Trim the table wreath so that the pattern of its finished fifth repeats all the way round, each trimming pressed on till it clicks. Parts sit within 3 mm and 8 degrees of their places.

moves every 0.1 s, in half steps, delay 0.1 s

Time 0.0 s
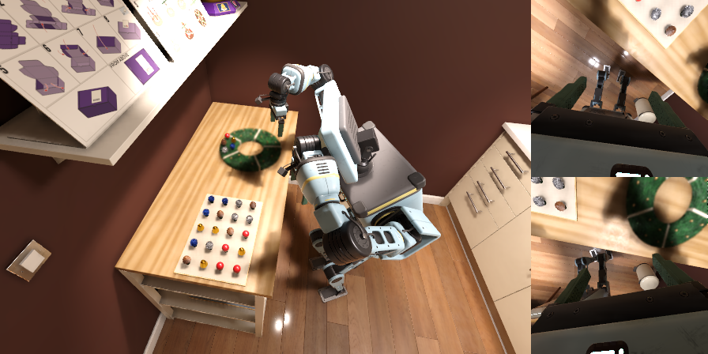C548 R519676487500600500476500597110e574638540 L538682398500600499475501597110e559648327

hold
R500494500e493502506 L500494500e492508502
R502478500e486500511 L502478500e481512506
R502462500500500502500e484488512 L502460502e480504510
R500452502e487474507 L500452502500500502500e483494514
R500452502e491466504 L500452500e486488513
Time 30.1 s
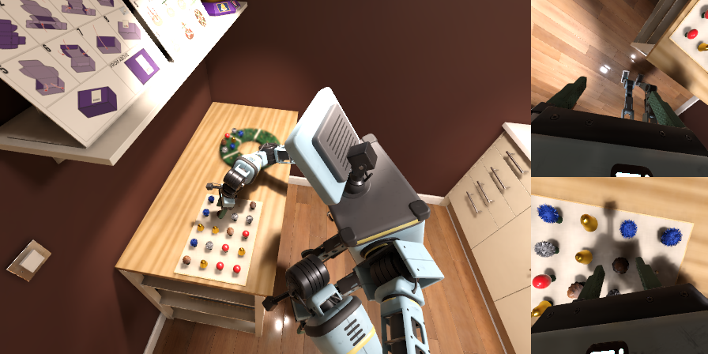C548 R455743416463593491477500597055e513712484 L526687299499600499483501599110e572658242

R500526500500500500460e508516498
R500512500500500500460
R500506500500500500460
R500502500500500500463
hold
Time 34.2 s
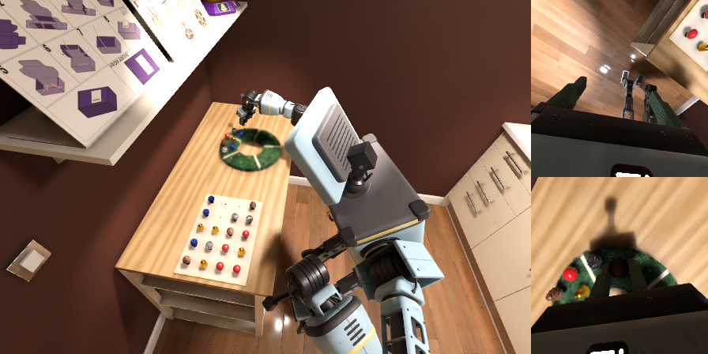C548 R475732580477593529578500562030e554681523 L526687299499600499483501599110e572658242

R498528505
hold
hold
hold
hold
R500512500503500501500
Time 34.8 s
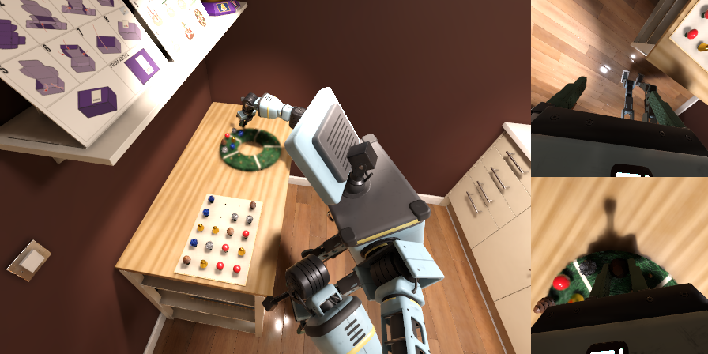C548 R475736581478593530579499561030e551684522 L526687299499600499483501599110e572658242

R502522499
R501526497
R499522498
R500524500
R500524500
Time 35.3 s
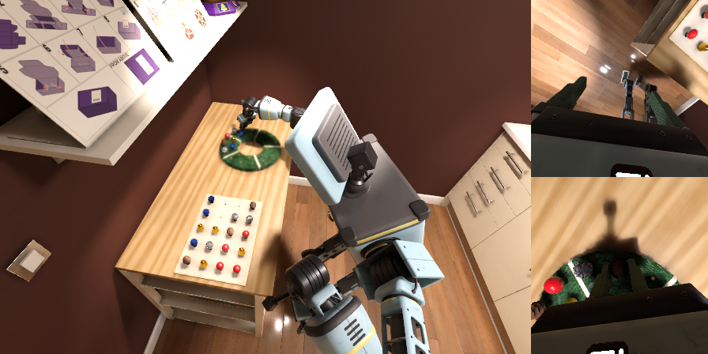C548 R475741581477592531579499561030e552685522 L526687299499600499483501599110e572658242

R498522501
R496518502
hold
R497518504499500498500
R498508501
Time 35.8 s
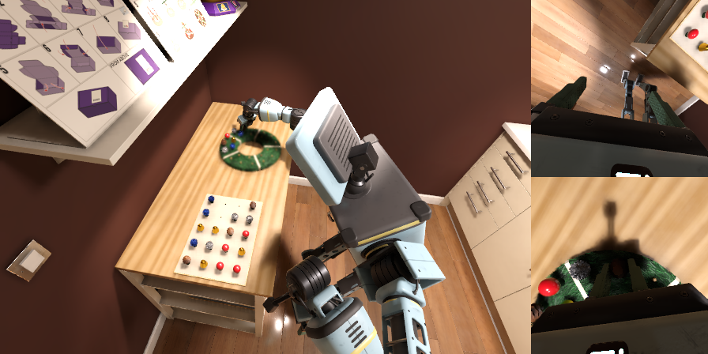C548 R475744581477592532579499561030e552686522 L527687298499600499483501599110e572658242

R500498500
R500496500
hold
hold
R500496500500500500513
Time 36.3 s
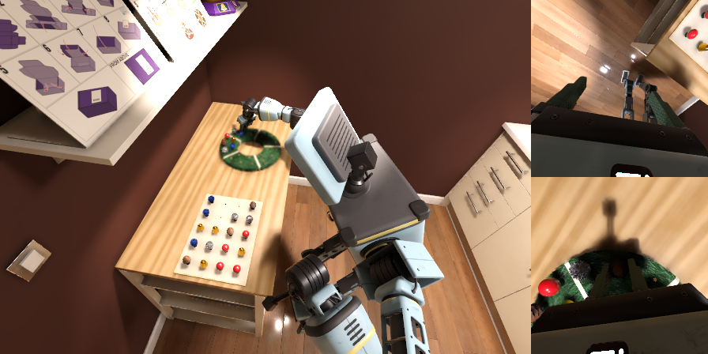C548 R475744581477592531579499561030e552685522 L526687299499600499483501599110e572658242

hold
hold
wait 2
R500500500
R500486500
R500460500
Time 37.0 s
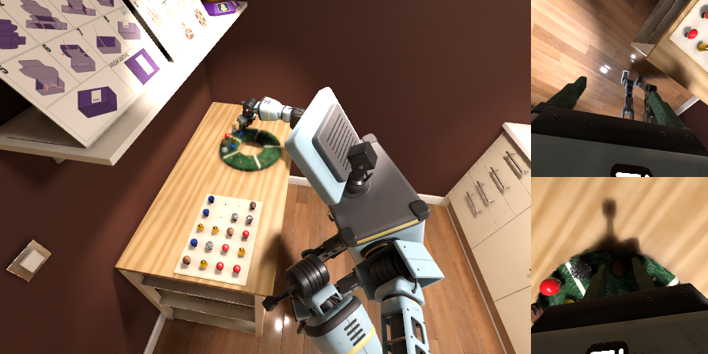C548 R475743581477592531579499561043e552685522 L526687299499600499483501599110e572658242

R499442494500498500513
R499436480500496500500
R495442458500492500500
R492462430500486500500
R488482408499482498500e535456507
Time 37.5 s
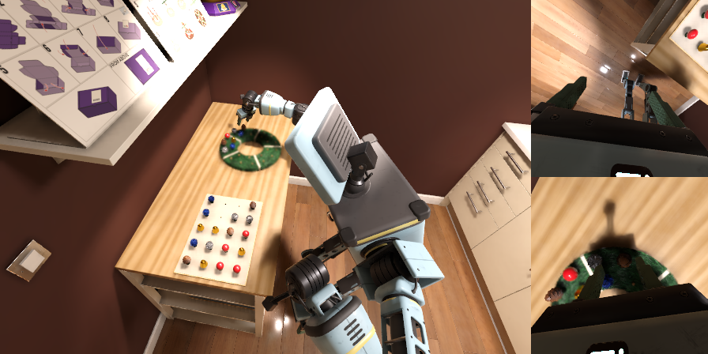C548 R474729576476592531577499564056e556678523 L526687299499600499483501599110e572658242

R488494394499480498500e527466505
R486500386499478498500e521476503
R487502386499478498500
R485500387497478499500
R485502387497476499500
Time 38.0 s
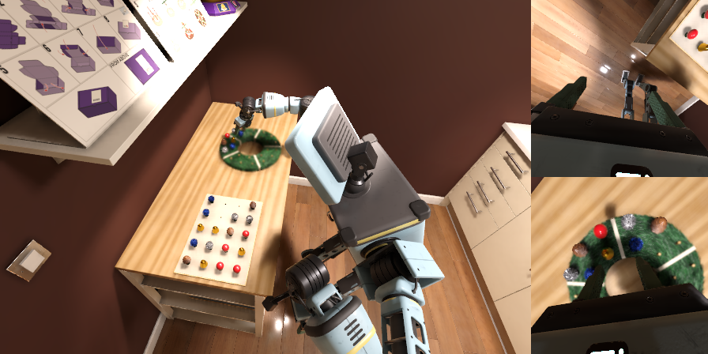C548 R471727548472592526564498577056e563669525 L526687299499600499483501599110e572657242

R485500387500476500500
R485500387500476500500
R485500387499478498500
R485498387497478499500
R485500387497478499500
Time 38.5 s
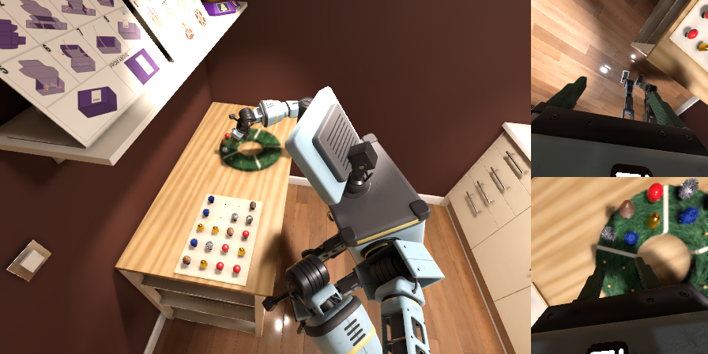C548 R467727517468593519546498589056e560673524 L527687299499600499483501599110e572657242

R486500389499476498500
R485500387500476500500
R485498387500478500500
R485500387499478498500
R485500387499478498500
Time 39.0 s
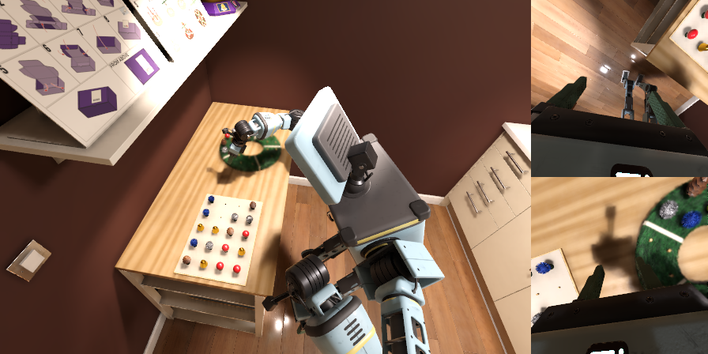C548 R463727487465593511526498597056e547688520 L526687299499600499483501599110e572657242

R485500387500476500500
R485500387500476500500
R485500387500478500500
R486500386499478498500
R486500389499478498500
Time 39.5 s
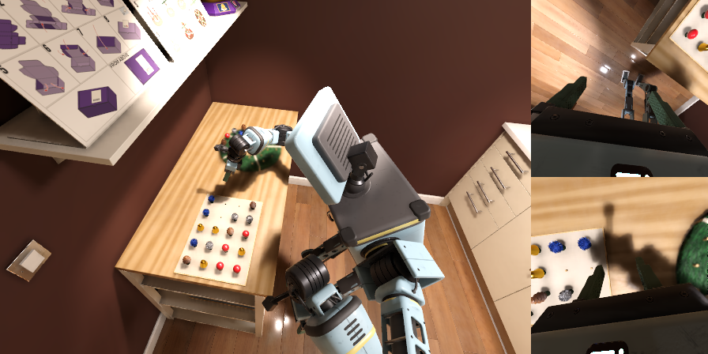C548 R459727456465594503505499600056e529701506 L527687299499600499483501599110e572657242

R486500389500478500500
R485498387500478500500
R486498386500476500500e444496432
R486502386500476500500e449484436
R486506389497478499500
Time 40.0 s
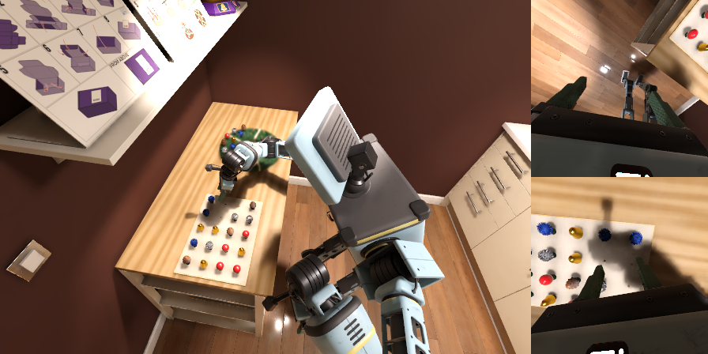C548 R455727425466594496484499599056e512705487 L526687299499600499483501599110e572658242

R486514393497480499500
R487528402500480500500
R492536424500484500500
R495540453498490501500
R497534479
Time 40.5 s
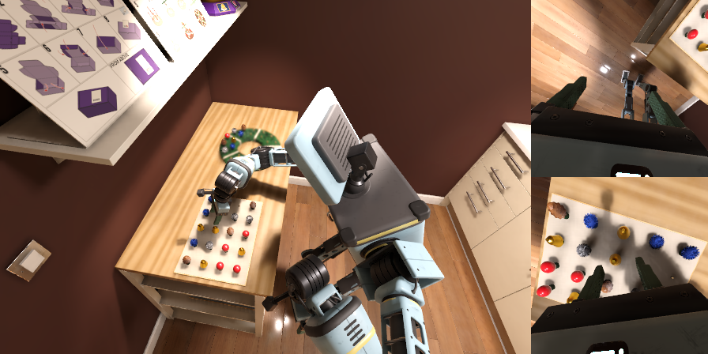C548 R452732399468594489466500594056e503705469 L526687299499600499483501599110e572658242

R499518494
hold
hold
hold
R501520502
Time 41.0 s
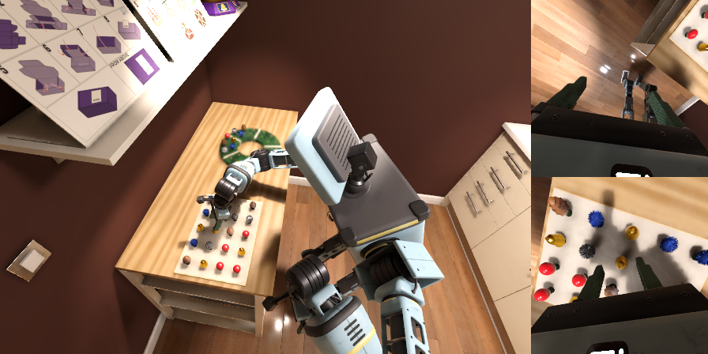C548 R452737396468594488465500594056e503707467 L526687299499600499483501599110e572658242

R501542502
R501556502
R500556500
R500544500
R500528500500500500460
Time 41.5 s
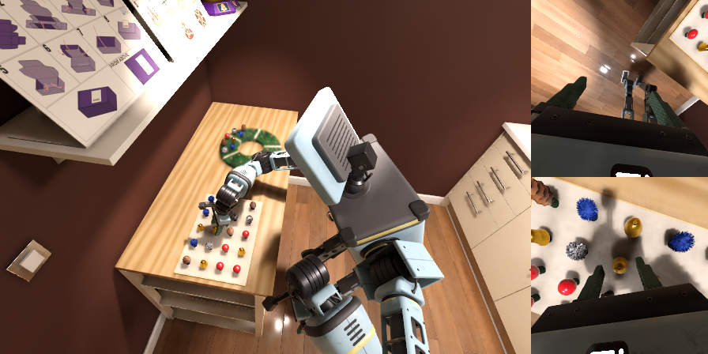C548 R452749396468594488465500594056e506711468 L526687299499600499483501599110e572658242

R500514500500500500460e505512497
R500508500500500500460
R500502500500500500467
hold
hold
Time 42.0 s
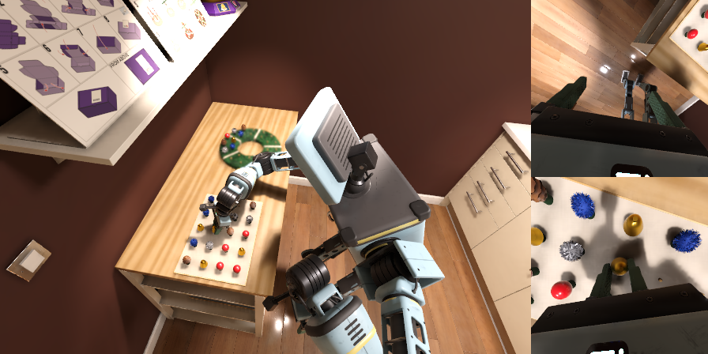C548 R452751396468594488465500594028e507714468 L527687299499600499483501599110e572658242

R502502499
R502482499
R503452501
R502420508500502500500
R505408520500504500500
R509418540500508500500
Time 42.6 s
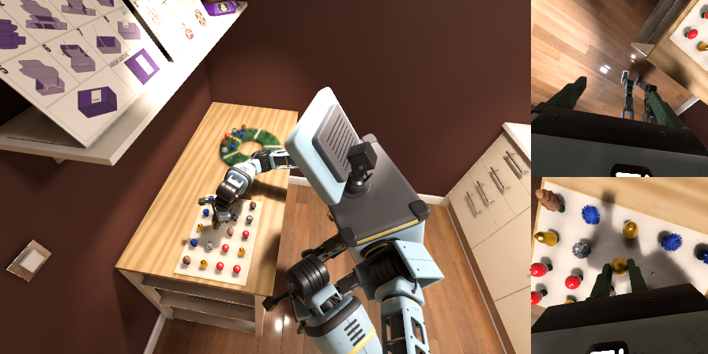C548 R453739397468594488465500594028e505709469 L527687299499600499483501599110e572658242

R512440561500512500500
R516468583499518498500e524492557
R520488599499522498500e537500571
R522500609502524499500e546498580
R523502611502524499500e551494582
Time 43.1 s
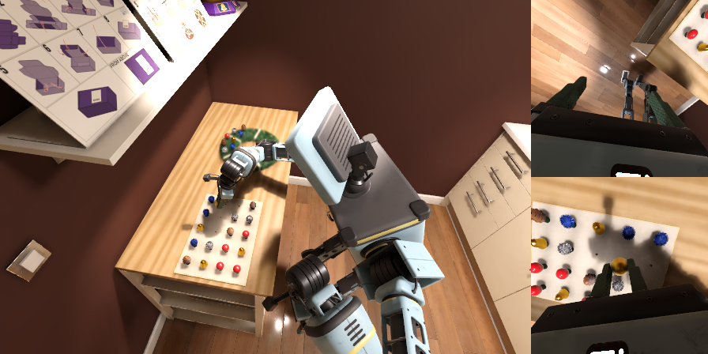C548 R457728418466594493480501598028e509704482 L526687299499600499483501599110e572657242

R523500611500524500500
R521500610500524500500
R521500610499524498500
R523502611499524498500
R523502611500524500500
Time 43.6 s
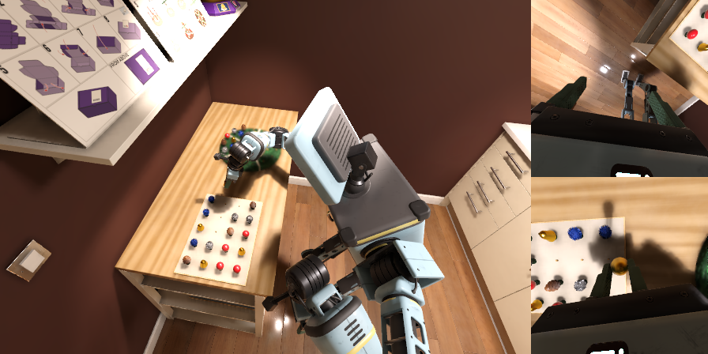C548 R462727448466594500503500600028e524700503 L526687299499600499483501599110e572658242

R522502609500524500500
R522500609500524500500
R523500611500524500500
R522502612500524500500
R522502612500524500500
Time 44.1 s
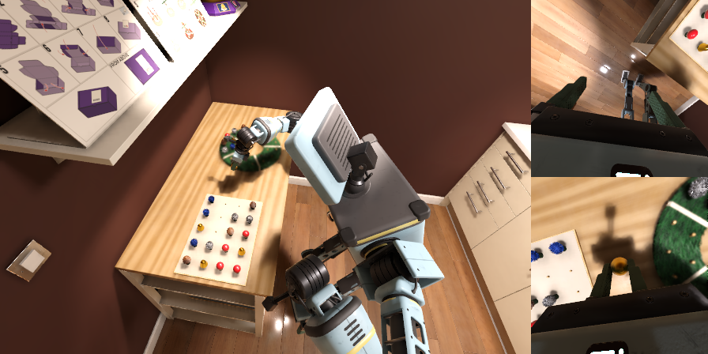C548 R469728478467594508525500597028e545688519 L526687299499600499483501599110e572658242

R523500611500524500500
R523500611499524498500
R523502611499524498500
R523502611500524500500
R523500611500524500500e538462501
